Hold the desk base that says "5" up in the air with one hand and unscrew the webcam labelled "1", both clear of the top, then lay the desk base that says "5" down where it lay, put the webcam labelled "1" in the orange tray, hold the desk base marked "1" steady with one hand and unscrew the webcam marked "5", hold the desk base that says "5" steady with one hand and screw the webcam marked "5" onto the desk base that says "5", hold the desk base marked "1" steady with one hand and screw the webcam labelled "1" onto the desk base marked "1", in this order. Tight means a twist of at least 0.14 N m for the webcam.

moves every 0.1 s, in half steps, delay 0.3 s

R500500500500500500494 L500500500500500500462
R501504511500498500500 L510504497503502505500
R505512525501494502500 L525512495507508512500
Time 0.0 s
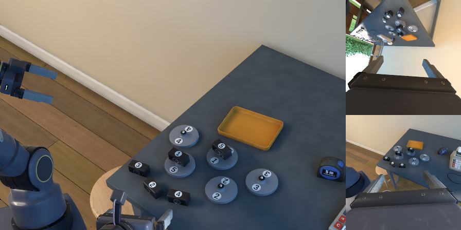C545 R466761437524556579597492477110e391701351 L403752536589546501491515598110e363697464

R507522542501488502500 L539520492510512522500
R510530554501484502500 L548526491513514527500
R512538567501480502500 L551528490514516529500
R514544579504478503500 L553528489514516529500
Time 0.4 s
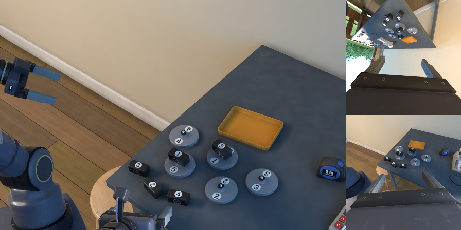C545 R467763442519556581598493481104e398698353 L408754535584554498495510599088e364697462

R514546586504476503500 L553526489514516529500
R513548589504474503500 L551526490514516529500
R513548589504474503500 L550526490514516529500
R514548591504474503500 L550526490514516529500
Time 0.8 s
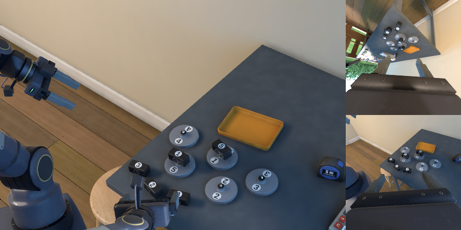C545 R470773459505555583600495498104e421694366 L420761532570571496506500600072e365697461

R515546588502474503500 L550524490516516528500
R513548589502474503500 L551524490517516530500
R514546586504474503500 L550524490514516529500
R514546586504474503500 L548524491514516529500
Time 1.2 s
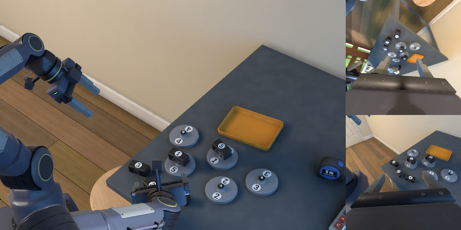C545 R473784478487554583598497518104e444699385 L431767530552586497519492598072e368695464

R515548588504474503500 L548522491514518529500
R513546584503476501500 L548522491514516529500
R511544581503478501500 L550522490514516529500e550488543
R511538569504480503500 L550522490516516528500
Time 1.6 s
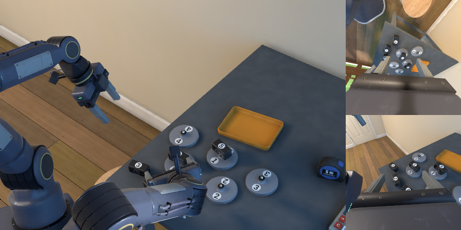C545 R476794497469551580593499536104e460711403 L442772529531595501534488593072e375692472

R510532559502482503500 L547520490515516526500
R508528551501484502500 L547518490513518527500
R506522543502488499500 L548516491514518529500e589506507
R505518534502490499500 L550518490514516529500
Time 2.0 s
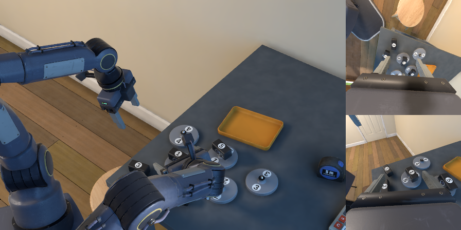C545 R479803513455549575586500551104e468726419 L453777527510599510547487587072e386690482

R505514525501492502500 L550520488514516529500
R503510517501494502500 L549520489514518529500
R500504512 L550518490514518529500
R499500503 L548516491513516527500
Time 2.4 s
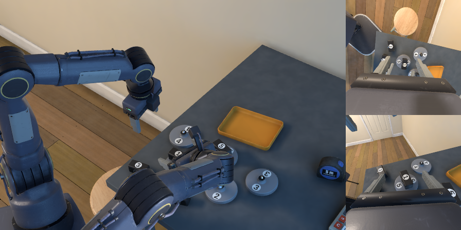C545 R480808521449549571581500558104e470736427 L464781526490597520560490579072e407693479

L544516493514514524500
L536514494511512519500
L527508494508508514500e555546460
L519504496506506510500e544546452
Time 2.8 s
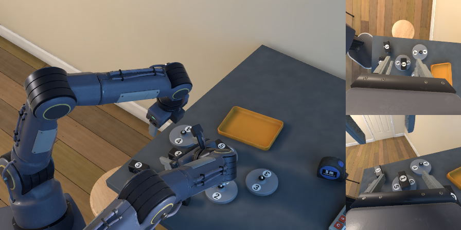C545 R480809523448548570581500559104e471738429 L475786525473591532571496571072e427703470

L511502496504504507500e531536465
L503500498501502502500e513516486
hold
hold
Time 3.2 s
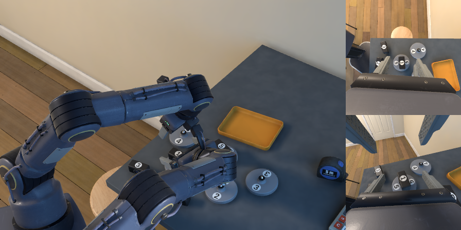C545 R480809523448548570581500559104e471738429 L480787524466586537574500567072e436711462

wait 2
L496498497
R497496499
hold
L497498499
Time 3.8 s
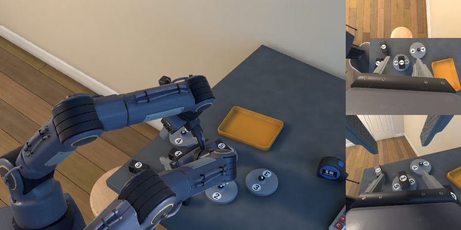C545 R480809523448548570581500559104e471738429 L480787524467587537574500567072e436712462

hold
R499502498 L497498499500506500500
R497514499 L498494501500536500500
R494528501 L500488500500568500500
R491540500 L501486497500584500500e423450506
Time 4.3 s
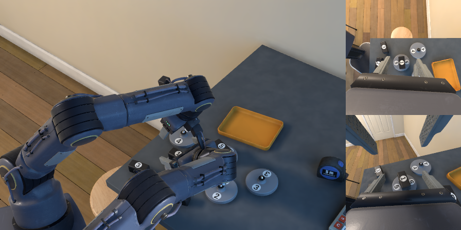C545 R480809523448548570581500559104e470738429 L480787524467587537575500567072e436711462

R493544499 L502488499500586500500e419448523
R496542500 L503488501500586500500e418450537
R498532501 L502488499500586500500e417454553
R499524498 L501488497500586500500e415456573
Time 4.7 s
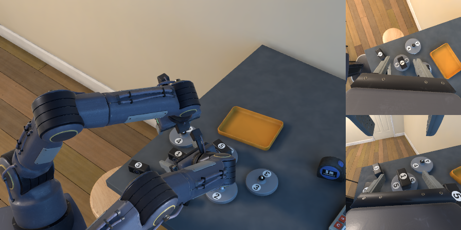C545 R479815523448548570581500559104e472743430 L480785524489587548597500523072e420701463

R499514498502500499469 L501488497502584499500e419466589
L501488497502584499500e421476609
L500488496500586500500
L500488496500584500500
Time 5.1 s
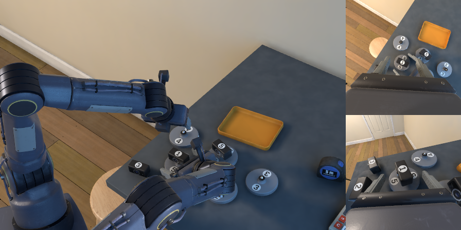C545 R479822523448548570581500559104e473747431 L481783524520587545591500459072e402692478

L499490494500582500500
L499490494500568500500
L498492497500548500500
L498494497500526500500
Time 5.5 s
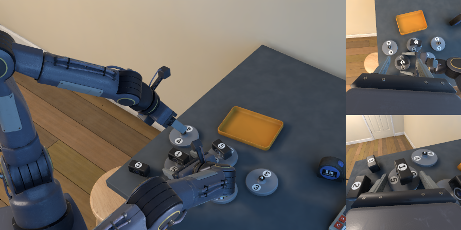C545 R479823523448548571580500559090e473747431 L481781523544587524548500412072e385692506

hold
hold
hold
hold
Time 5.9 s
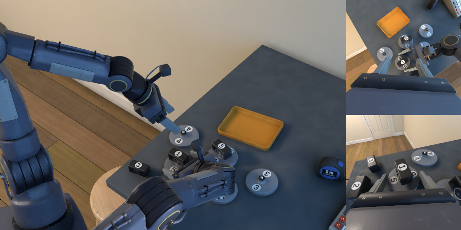C545 R479823523448548571580500559089e473747431 L481780523549586510520500402072e382694513

hold
L497498495
hold
hold
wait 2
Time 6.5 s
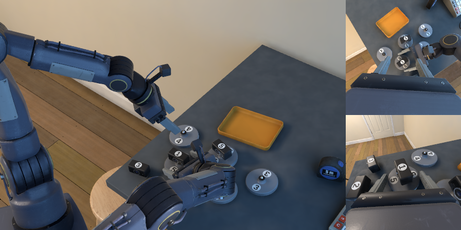C545 R479823523448548571580500559089e473747431 L481780523549587510520500402072e382694513

L497496499503502501500
L497492502503506501500
L496488505503508501500
L496486509504510503500
L494486510504514503500
L493484513505520504500
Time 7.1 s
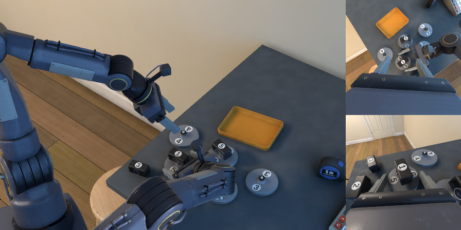C545 R479823523448548571580500559089e473747431 L481779524549587509517501401072e381695515

L493484516505522504500e494506515
L493486516506526506500e496508521
L492488514506530506500e499510526
L491490517504534507500e500512528
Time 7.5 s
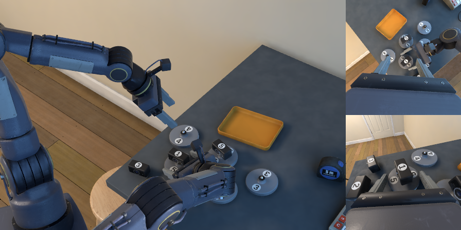C545 R479823523448548571580500559089e473747431 L480776527547588506503505400072e379696517

L490496515502538508500e504514532
L491502512502542508500e509516536
L491506509502546508500e514518538
L491510505500552509500e522520540
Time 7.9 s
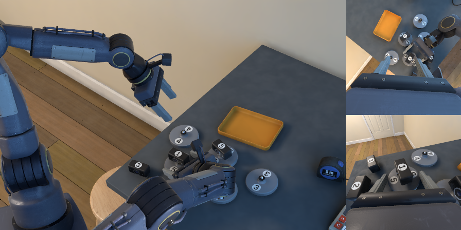C545 R479823523448548571580500559089e473747431 L479774531543590496477507403072e379698523

L494516501499556510500e530522538
L495522498498558508500e540522535
L496524493497560506500e543520528
L495524491495562507500e550518524
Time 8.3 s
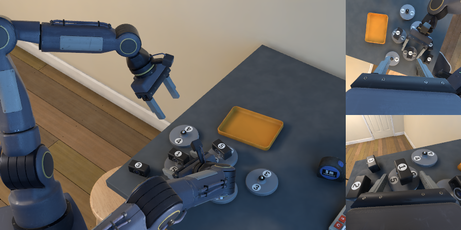C545 R479823523448548571581500559089e473747431 L478777533533593482443504418072e384702531

L498524488494562506500e556516519
L498524485493564504500e560516512
L497524483495564503500e562514504
L498520480494562501500e563512497
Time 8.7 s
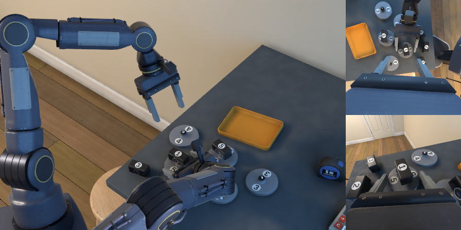C545 R479823523448548571581500559089e473747431 L478782531516593467412498452072e394706536

L498516480491560500500e561510491
L499512482491556500500e560510485
L501508481493554499500e558508481
L501502481493550499500e552506478
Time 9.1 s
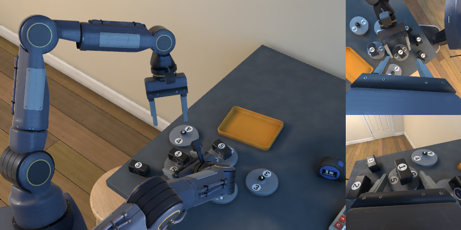C545 R479823523448548571581500559089e473747431 L478787528497591458400495496072e407708536

L501500481493546499500e548504475
L502498483495540498500e543504474
L501496486495536498500e537502472
L499494487495532498500e534502474
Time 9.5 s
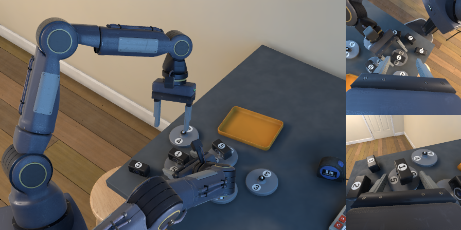C545 R479823523448548571581500559089e473747431 L478789525481588457406496534072e418709531

L502492487495526498500e527502478
L501494490497520499500e522504483
L501494493498514501500e515502487
L499496494500508500500
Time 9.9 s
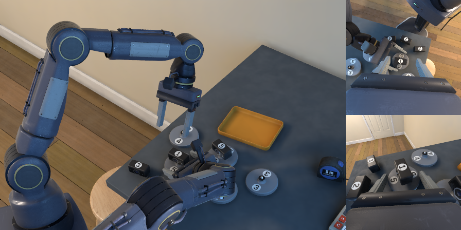C545 R479823523448548571580500559089e473747431 L479788522472587459417499556072e424709525

hold
hold
R499484498 L498498497500500500500
R499468498
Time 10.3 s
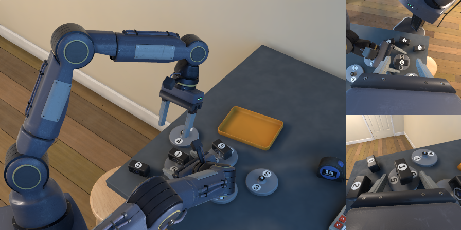C545 R479823523448548571580500559089e473747431 L479787521469587461421500562072e426709523

R497450499
R496440497
R498442497
R499448498
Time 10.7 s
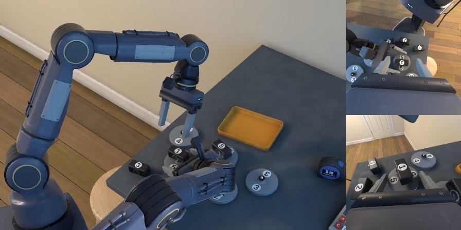C545 R479817523448548571581500559089e472743430 L479787521469587461421500562072e426709523

R499456498
R498464497
R498472497
R499480498
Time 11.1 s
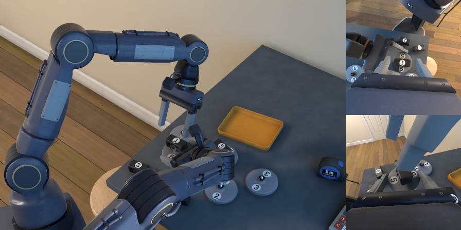C545 R479807523448548570580500559089e470736428 L479787521469587461421500562072e426709523

R499488498
hold
hold
hold
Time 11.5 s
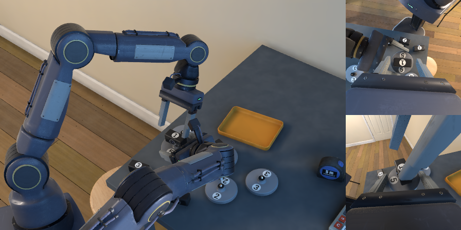C545 R479803523448548570580500559089e469734428 L479787521469587461421500562072e426709523

L501510502
L503522505
L503528505
L501526502
L499520498
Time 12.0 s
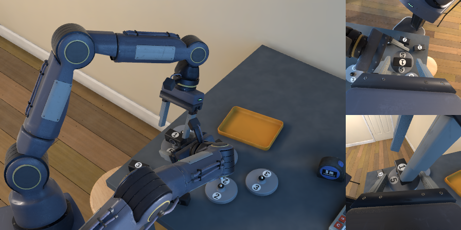C545 R479803523448548571580500559089e469734428 L480790522469587461421500562072e427710524

L498512497
L498504497
hold
L499498498500500500475
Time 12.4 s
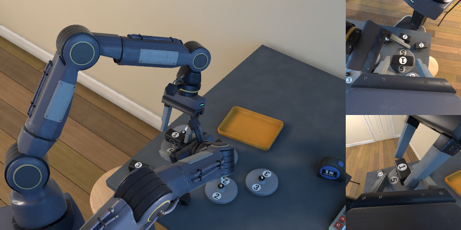C545 R479803523448548571580500559089e469734428 L480794522469587461421500562072e429712525

hold
hold
hold
hold
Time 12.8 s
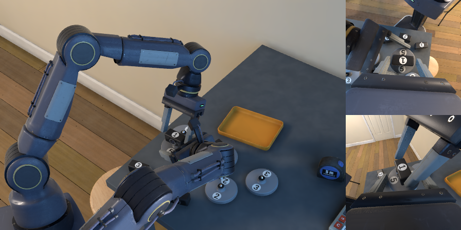C545 R479803523448548571580500559089e469734428 L480795522469586461421500562072e429712525

hold
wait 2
L498498497500466500500
L500498496500432500500
L500498496500418500500
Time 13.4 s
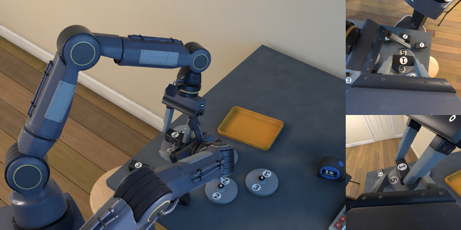C545 R479803523448548570580500559089e469734428 L480795522469586461421500562059e429712525

L502498495502418499500
L504498495502416499500e449468487
L503498498502418499500
L503498498502420499500
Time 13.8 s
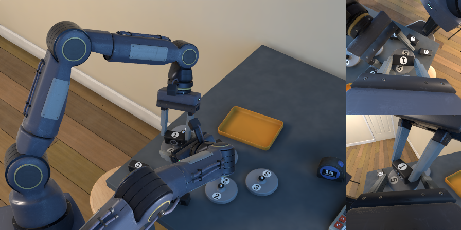C545 R479803523448548570580500560089e469734427 L480795522490586451402500519059e419707526

L504498500501420497500
L504498500501418497500
L504498500502418499500
L505498502502418499500
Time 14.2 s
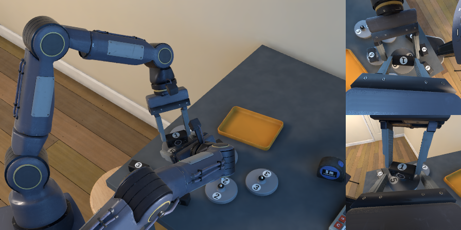C545 R480803523449548571581499559089e469734427 L481795522520587454409499459059e407700522

L505498504503420496500
L505498504503428496500
L505498504503434498500
L506498506503438498500
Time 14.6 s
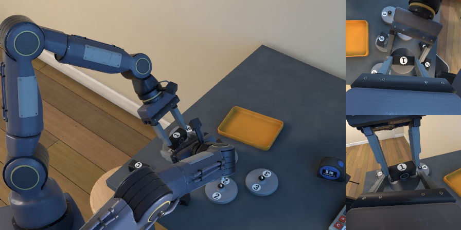C545 R480803523449549571581500559089e469735428 L481795522542587474449499414059e396696517

L504498507502442499500
L504498507502446499500
L504500507503444498500e526490449
L504500507504438500500
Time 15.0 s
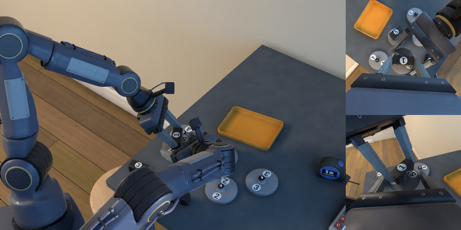C545 R480803524449549571581500558089e469735428 L481795522549587497496499400059e392694513

L504498507504434500500
L503498510504428500500
L501496511504422500500
L501496511504432500500
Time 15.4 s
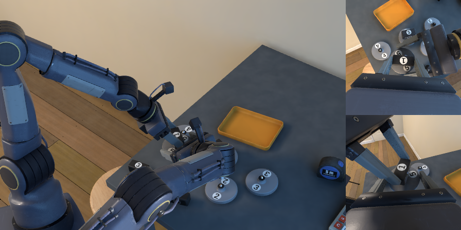C545 R480803524449549571581501558089e469735428 L481795523546587518538499408059e397692500

L500498509504452500514
L501500511505474502500
L503498510505490502500
hold
